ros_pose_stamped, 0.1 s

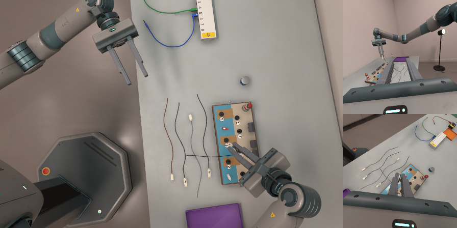R 569 -499 184, 16 56 -82, 98 -20 6, 10. L 570 -127 242, -47 -88 -9, -88 47 -5, 45. Camera 449 -342 1010, 11 8 -99, 58 -82 0
right_pose: {position: {x: 0.5687, y: -0.4993, z: 0.1837}, orientation: {x: -0.733, y: -0.608, z: -0.253, w: 0.169}}
right_gripper: {position: 0.0098}
left_pose: {position: {x: 0.5696, y: -0.1271, z: 0.2415}, orientation: {x: 0.366, y: -0.641, z: 0.360, w: 0.570}}
left_gripper: {position: 0.0448}

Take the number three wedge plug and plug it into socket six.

right_pose: {position: {x: 0.5827, y: -0.5359, z: 0.1492}, orientation: {x: -0.730, y: -0.650, z: -0.170, w: 0.126}}
right_gripper: {position: 0.0003}
left_pose: {position: {x: 0.5697, y: -0.1263, z: 0.2418}, orientation: {x: 0.365, y: -0.642, z: 0.360, w: 0.571}}
